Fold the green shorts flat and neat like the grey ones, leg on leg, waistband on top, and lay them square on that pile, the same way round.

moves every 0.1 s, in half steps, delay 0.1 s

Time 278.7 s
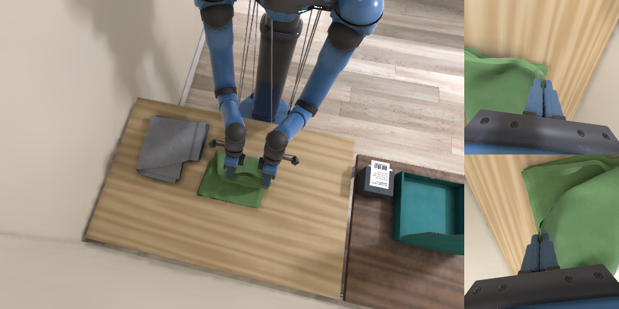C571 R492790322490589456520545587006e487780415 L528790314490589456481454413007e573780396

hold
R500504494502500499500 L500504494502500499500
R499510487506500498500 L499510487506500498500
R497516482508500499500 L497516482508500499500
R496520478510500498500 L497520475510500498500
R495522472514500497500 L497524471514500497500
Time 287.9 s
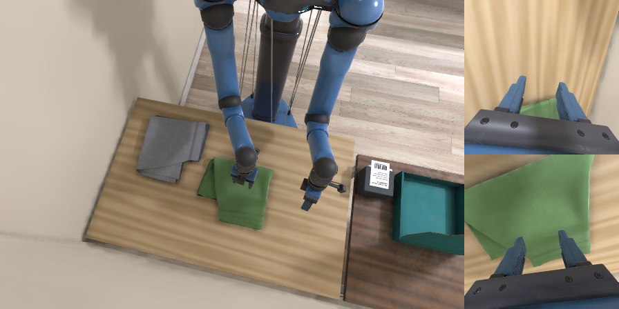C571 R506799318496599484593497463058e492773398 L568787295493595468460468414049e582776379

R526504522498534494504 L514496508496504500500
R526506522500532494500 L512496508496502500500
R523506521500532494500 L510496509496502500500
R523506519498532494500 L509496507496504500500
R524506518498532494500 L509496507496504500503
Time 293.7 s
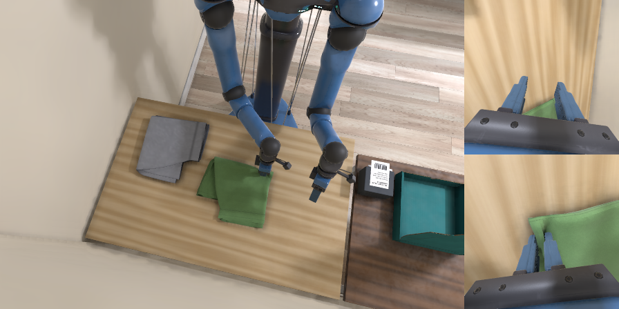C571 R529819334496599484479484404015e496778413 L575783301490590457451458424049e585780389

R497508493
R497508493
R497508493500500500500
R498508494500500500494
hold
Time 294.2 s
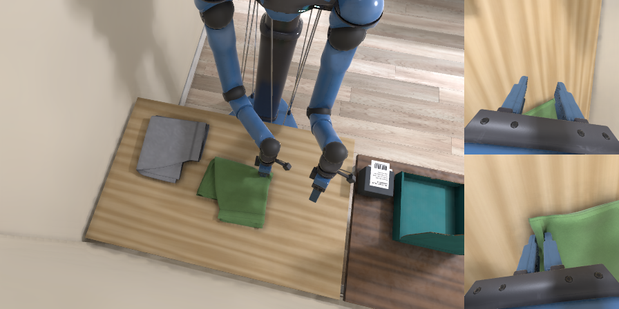C571 R528819333496599483479483404013e496778412 L575783301490590457451458424049e585780389

R497508497500500500500
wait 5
R498502501500500500500
R500494500498500501500
R500490500
R501490502498500501504
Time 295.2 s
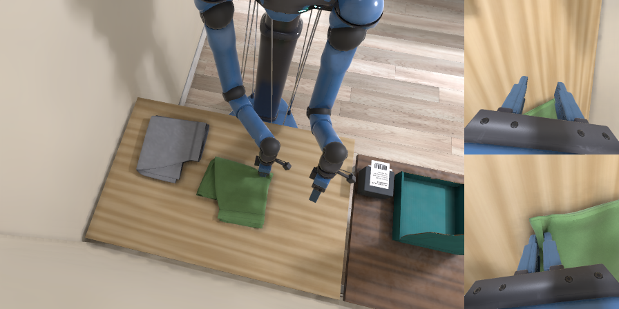C571 R528818333496598482479482404012e496778413 L575784301491590457451458424049e585780389

R501492502
R501496502500500500504
hold
hold
hold
hold
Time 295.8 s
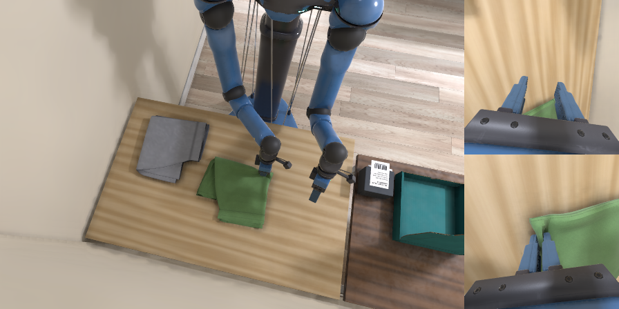C571 R528817333496598482479481404010e496778413 L575784301491590457451458424049e585780389

hold
hold
hold
R500502500
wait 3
R500502500 L500498500
Re498494501 L500492500e499494498
Re499486503 L500486500e500486500
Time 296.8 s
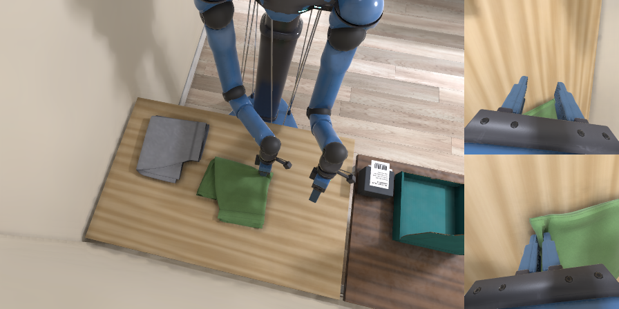C571 R528817333496598482479481404010e496778413 L575783301491590457451458424049e585780389

R500502500e498480505 L500480500e500478500
Re498476505 L500476500e500474500
R500502500e498470505 L500470500e500468500
Re498466505 L500464500e500464500
Re498464505 L500462500e500462500
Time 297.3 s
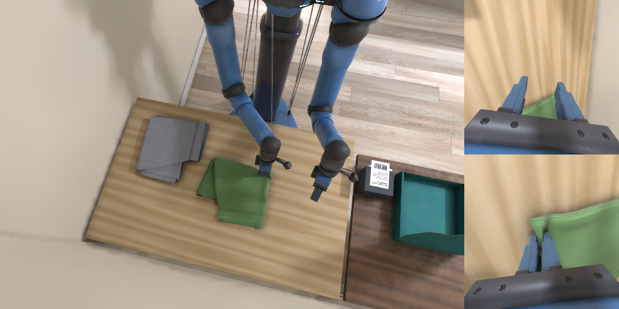C571 R528817333496598482479481404010e495773414 L575777301491590457451458424049e585773389

Re498464505 L500462500e500460500
Re498462505 L500460500e500460500
Re499460503 L500460500e500460500
Re499462503 L500464500e500462500
R500500500e500466500 L500468500e500466500
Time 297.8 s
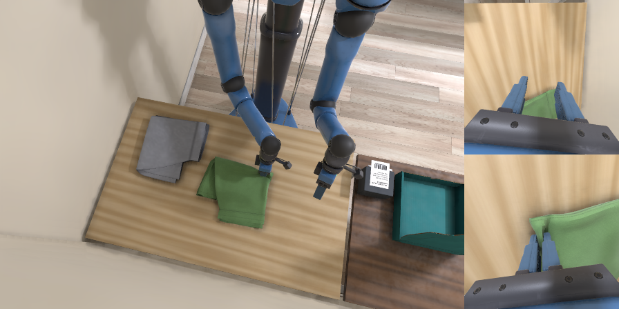C571 R528817333496598482479481404010e495762415 L575766301491590457451458424049e585762389

Re500470500 L500472500e500470500
Re500476500 L500476500e500476500
R499498498 L500482500e500482500
L500488500e499490498
hold
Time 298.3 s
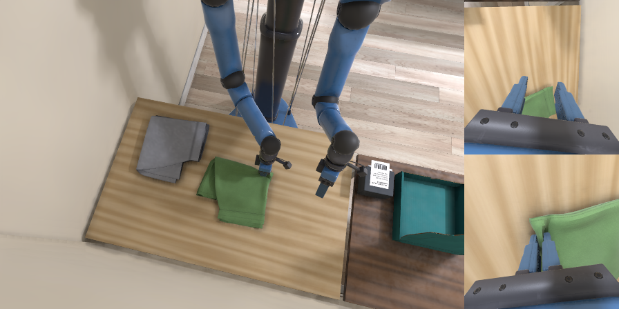C571 R528817333496598482479481404010e495755415 L575759301491590457451458424049e585755389

hold
hold
B497503500
B490509500
B481516500
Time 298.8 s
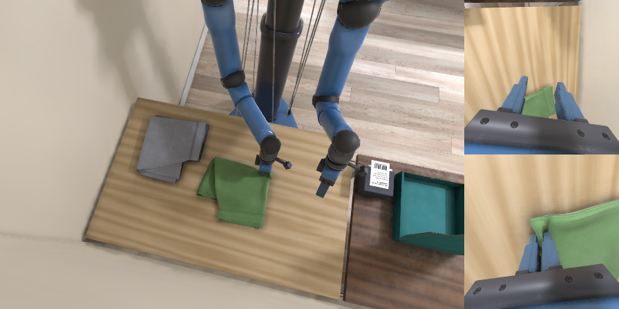C571 R529817333496598482479481404010e495754415 L576759301491590457450459424049e586755390

L507498506 B474523500
R509496507 B470527500
B468528500
B470527500
B474523500
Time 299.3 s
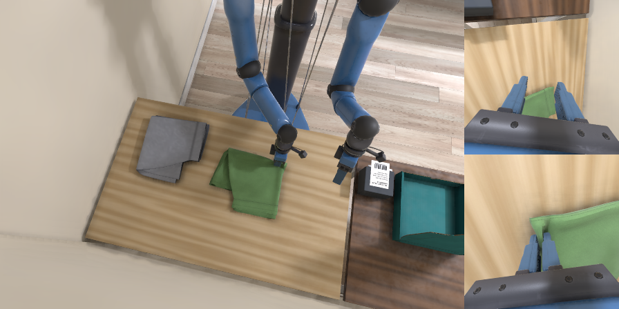C571 R546817346495598481479481404010e510754426 L593758314490590457451458424049e601755401

B481517500
B489509500
hold
hold
hold
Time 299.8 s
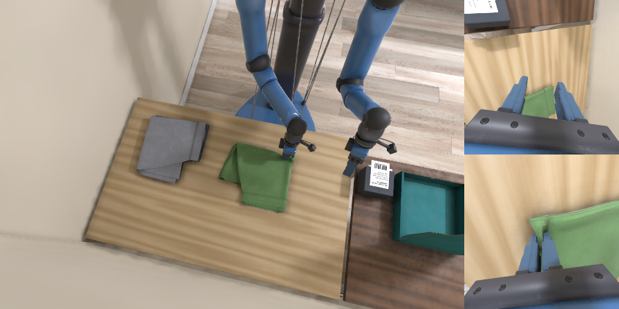C571 R554817351496598481479481404010e520754433 L601758320490590457451458424049e611755408

hold
hold
hold
hold
hold
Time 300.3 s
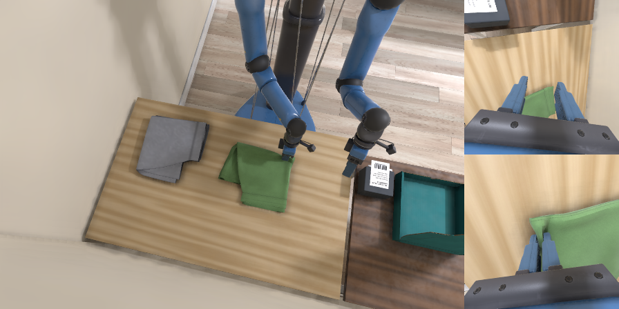C571 R554817351496598481479481404010e520754433 L600759319490590457451458424049e611755408

hold
R498500505500496500500
R494500511500494500500
R490500519500490500500
R488500524500488500500
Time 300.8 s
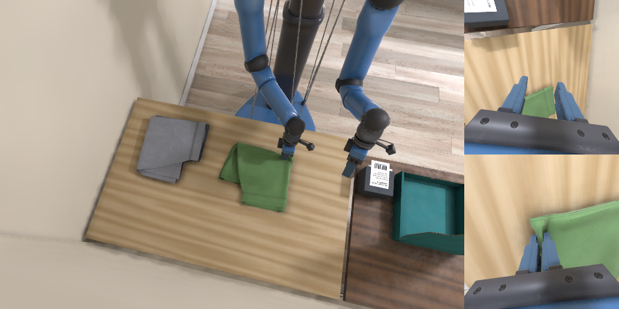C571 R553817352497598481483481403010e519755434 L600759319490590457451458424049e611755408

R484502526500484500500
R481502529503482501500
R479500530503482501500
R479500530502482499500
R479502528500482500500
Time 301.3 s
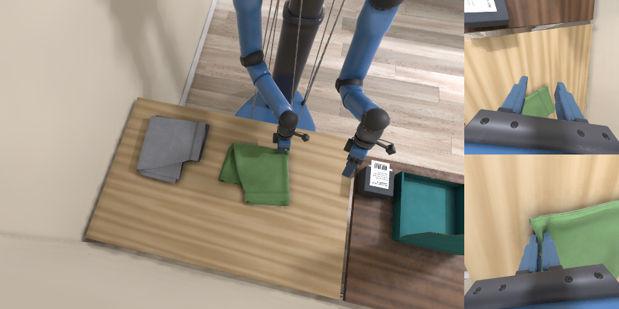C571 R548817360500598481498481402010e515757442 L600759319490590457451458424049e611755408

R478500526500482500500
R476500527502482499500
R475502525503480501500
R475500523501480502500
R473500524500482500500
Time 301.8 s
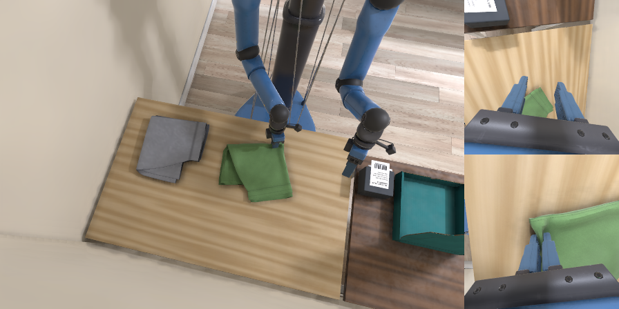C571 R542817367503598482517482403010e510758451 L600759319490590457451458424049e611755408

R473502524500482500500
R474500521501482502500
R471500520503482501500
R471502520502482499500
R471500518500482500500
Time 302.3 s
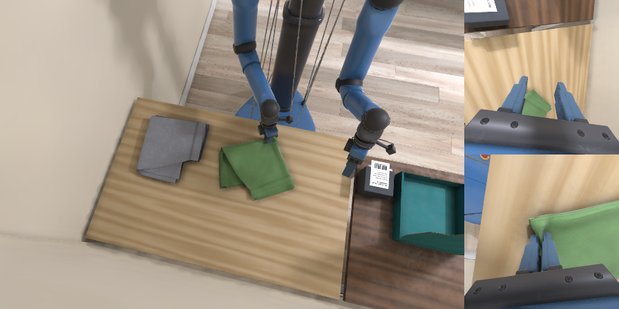C571 R534817373506598483533482407010e507758458 L600759319490590457451458424049e611755408

R468500517501482502500
R467500515501482502500
R469500514501482502500
R473502513501484502500
R476500510500486500500
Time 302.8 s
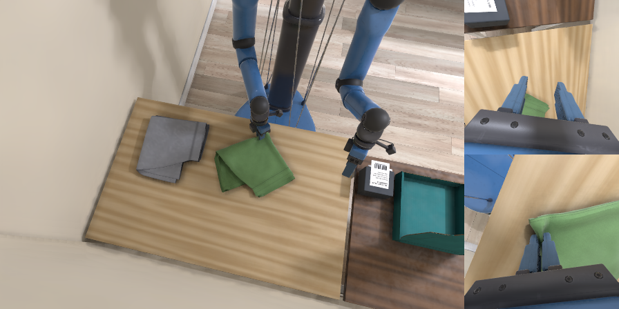C571 R526817377508598485549482415009e506758464 L600759319490590457451458424049e611755408

R480500508500488500500
R485502506501492502500
R492500501
hold
R500500500
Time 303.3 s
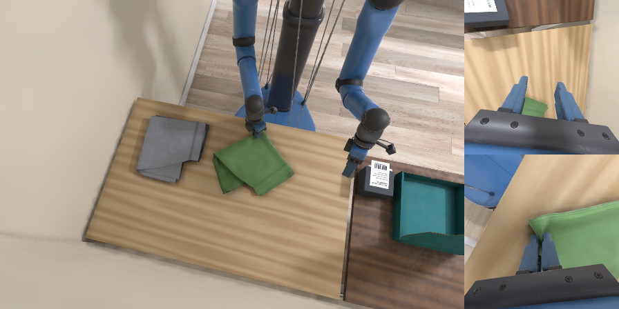C571 R522817379509598485555483419009e506758466 L600759319491590457451458424049e611755408

hold
R498500501500498500500
R493500503502496499500
R487502505502494499500
R483502505500490500500
R477500507500488500500
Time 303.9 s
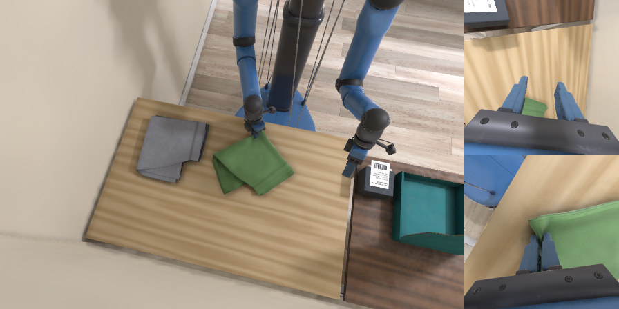C571 R520817379510599486558483420009e506758467 L600759319490590457451458424049e611755408

R471500507500484500500
R466500507501482502500
R464500506501480502500
R465500503501480502500
R466500501501480502500
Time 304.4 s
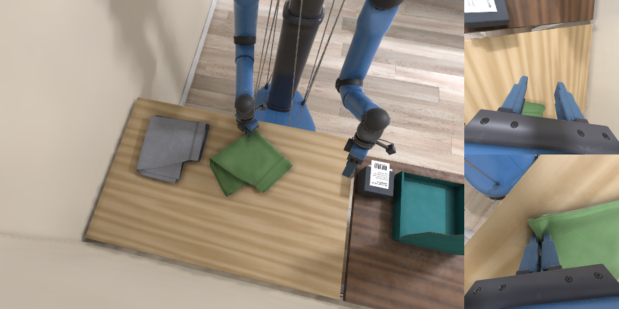C571 R512817381512598488570483430009e508758468 L600759319490590457451458424049e611755408

R466502501501480502500
R463502499501482502500
R463500499501482502500
R465500499501480502500
R466500496501480502500
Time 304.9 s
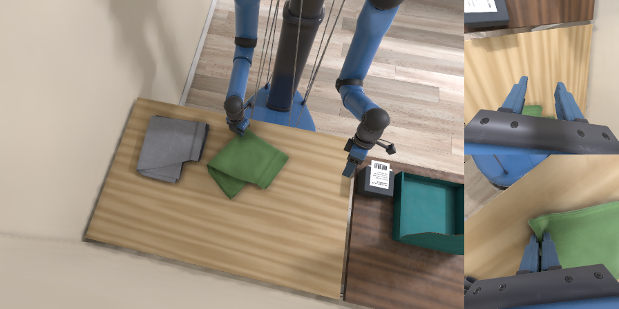C571 R503817381514599491581483444009e509758465 L600759319490590457451458424049e611755408

R465500494501482502500
R465502492500482500500
R465502492500480500500
R466500490501480502500
R466500490501480502500
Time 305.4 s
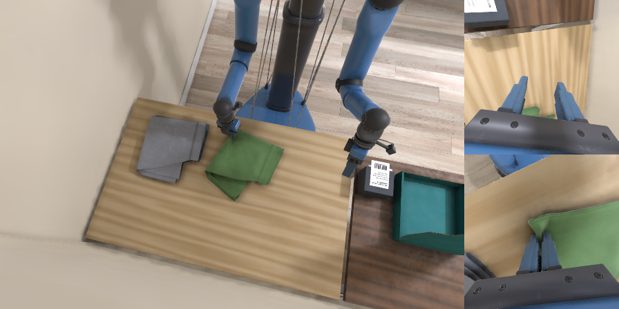C571 R493817379516599493590483461009e508758459 L600759319490590457451458424049e611755408

R465500488501482502500
R467500487501482502500
R469500486501480502500
R471502488501482502500
R475500486501486502500
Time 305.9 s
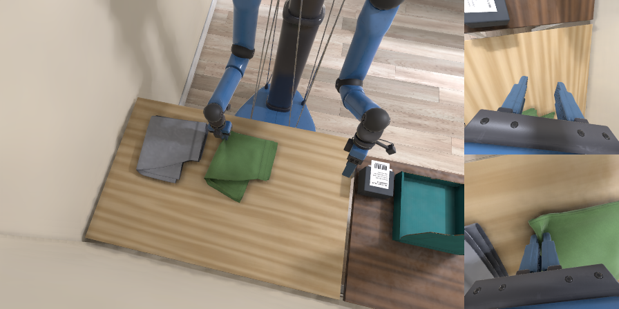C571 R484817376516599497596484478009e505758452 L600759319490590457451458424049e611755408

R482500488498490501500
R488500492498492501500
R492500497
hold
hold
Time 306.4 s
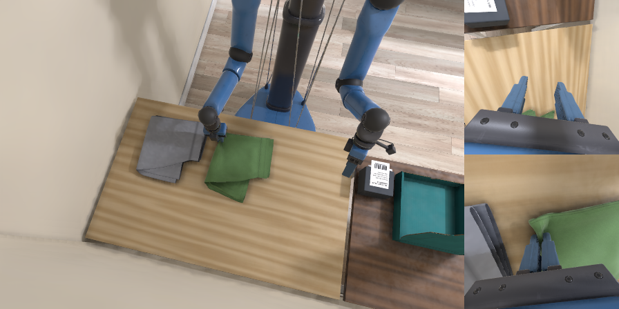C571 R480817373516599498598484487009e503758448 L600759319491590457451458424049e611755408

hold
R502500499
R502500499500498500500 B500500499
R504502499 B501500497
R505502496500498500500 B501501496
R505500496 B501501495
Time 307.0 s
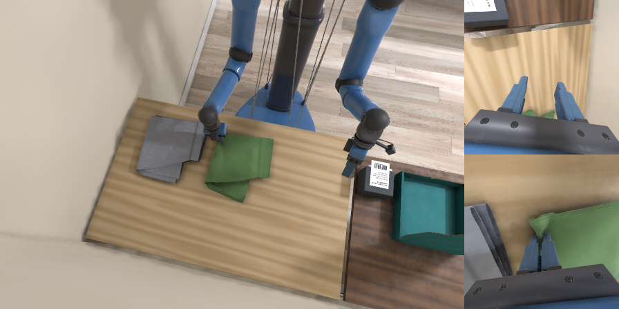C571 R480817374516599498598484488009e503758448 L600758319490590457450458424049e610755407

R507500497500498500500 B502501493
R511502496500496500500 B503501492
R511502496500496500500 B503501491
R512500493500496500500 B503501489
R514500492500494500500 B503501488
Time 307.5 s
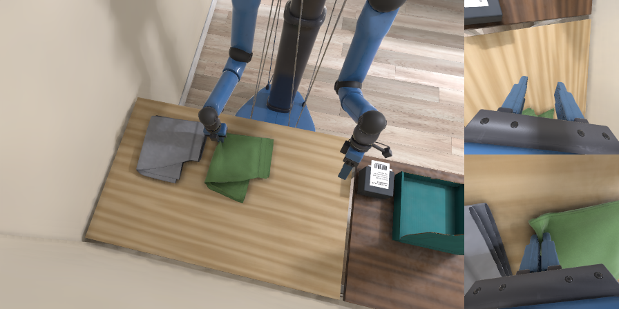C571 R480817373516599498598484488009e503758448 L596759317489590457448458425049e609755405

R515502494500494500500 B504502487
R517502493500494500500 B504502486
R518500491500494500500 B504502485
R520500490500494500500 B505502484
R520502492500492500500 B506502482
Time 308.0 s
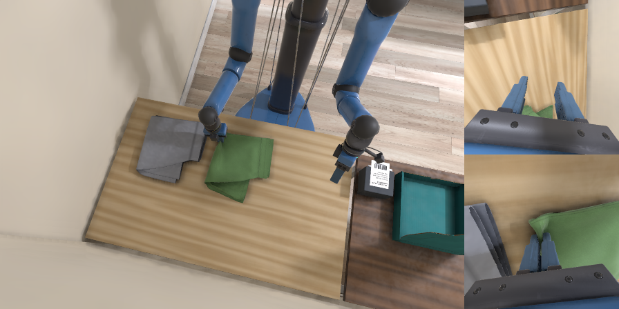C571 R480817373516599498598484488008e503758448 L588759313487590458444458428049e606755400

R522502489500492500500 B505502481
R523500489500492500500 B505502481
R524500490500492500500 B506502480
R524500490500492500500 B506502479
R525502488500492500500 B506503479
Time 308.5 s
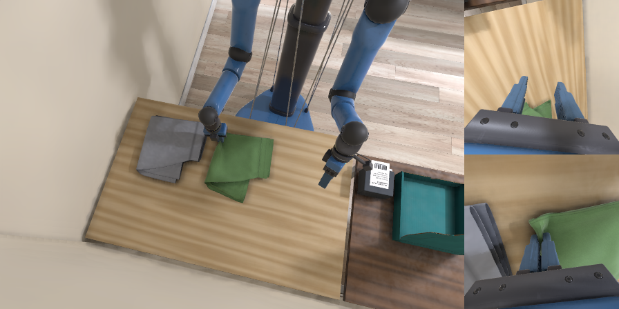C571 R480817374516599498598484488009e503758448 L578758309484590459439458432049e602755394

R525502488500492500500 B507503478
R527500487500490500500 B507503477
R527500487500490500500 B506503477
R527500487500490500500 B507503477
R530502488500490500500 B507502476
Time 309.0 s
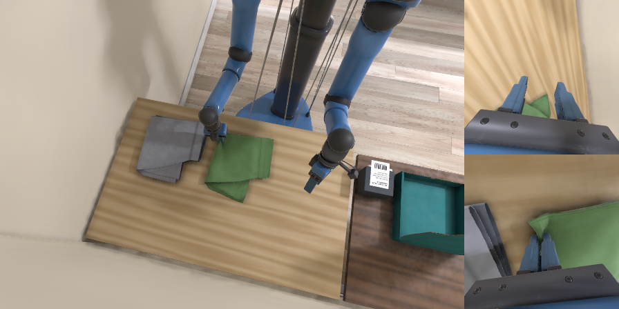C571 R480817373515599498598485488008e503757448 L565759304480590461434458438049e596755387

R529502486500490500500 B507502476
R529500486500490500500 B507503476
R528500489500490500500 B507503476
R529502486500490500500 B507503476
R529502486499490498500 B507503476
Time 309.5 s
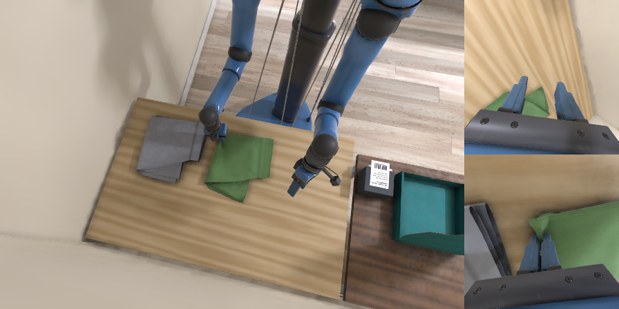C571 R480817373515599498598485488008e502757448 L550759301477590462428458444049e589755381

R528500489499492498500 B507503476
R530500488500492500500 B507503476
R529502486500490500500 B507503476
R527502487500490500500 B507502477
R527500487500490500500 B507502477
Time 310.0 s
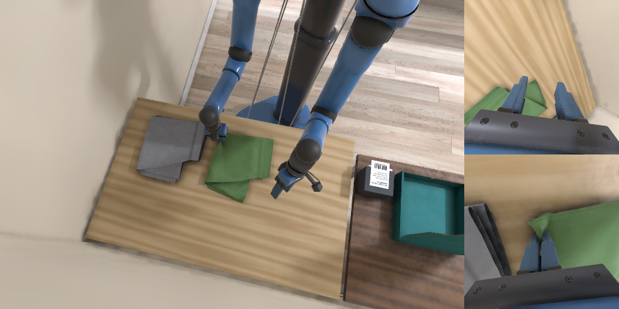C571 R480817373515599498598484488008e502757448 L535759298474590465423458451049e582755374

R526500490500490500500 B506503478
R526502490500492500500 B506503479
R525500488500492500500 B506502479
R523500489500492500500 B506502479
R522502491499492498500 B506502481
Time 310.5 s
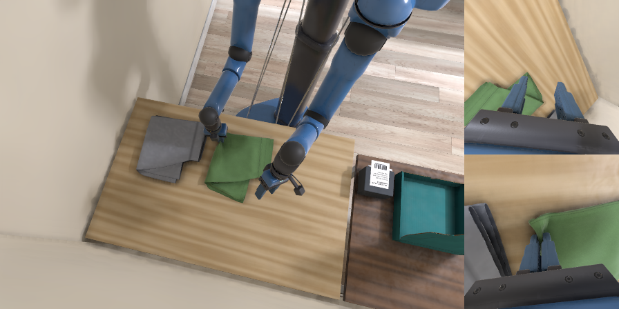C571 R480817373515599499598485488008e502757448 L522759298471590467419458458049e574755370

R522502491500492500500 B506502482
R520500490500494500500 B505502482
R520500492500494500500 B504502483
R519500493500494500500 B504502485
R517500493500494500500 B504502486
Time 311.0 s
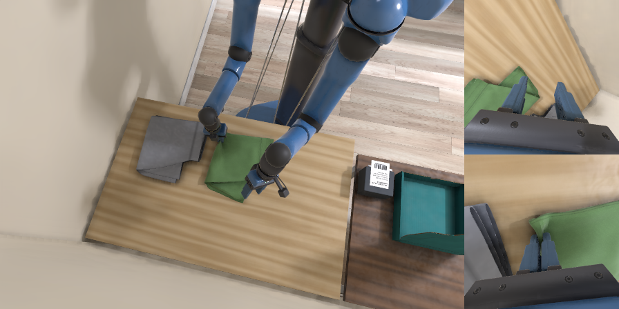C571 R480817373516599498598484487008e503757448 L510759298468590469417458464049e568755366

R517502493500494500500 B504502486
R514502492500494500500 B504502488
R512500493 B503501490
R511500496500496500500 B503501490
R509500496498496501500 B502501491
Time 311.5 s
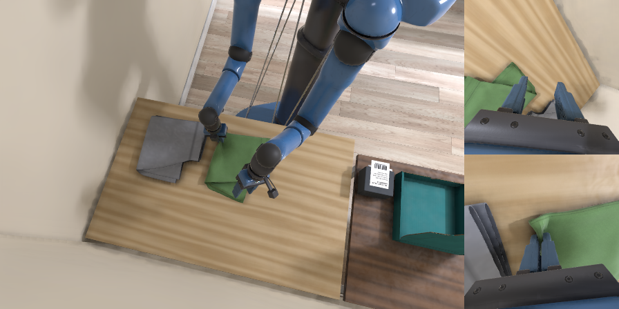C571 R480817373516599499598484488008e503756448 L503759299467590471415458468049e564755364

R507502497 B502501493
R507500497500498500500 B502500495
R506500498 B502500496
R503502497500498500500 B501501497
hold
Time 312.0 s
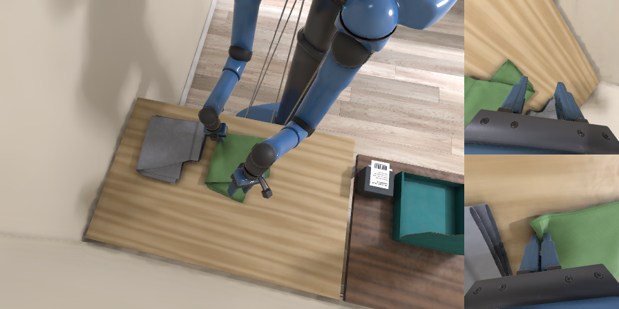C571 R480817373516599498598484487008e503757448 L499759299466590472414458470049e561755363

hold
hold
R500500500
hold
hold
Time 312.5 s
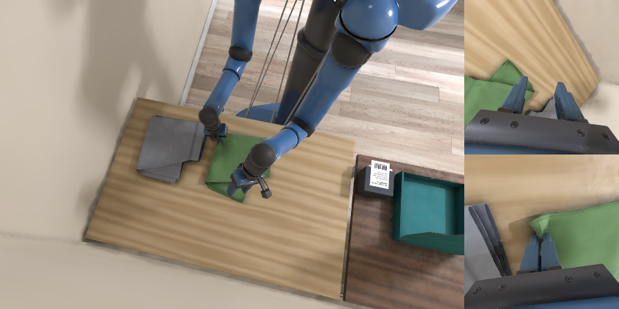C571 R480817373516599498598484488008e503756448 L498758299466590472414458470049e561755362

R500500500500500500504 L493508505501502497500
L486518514502504495500
L478528521501508491500
L473534524502510488500
L467542530503510486500
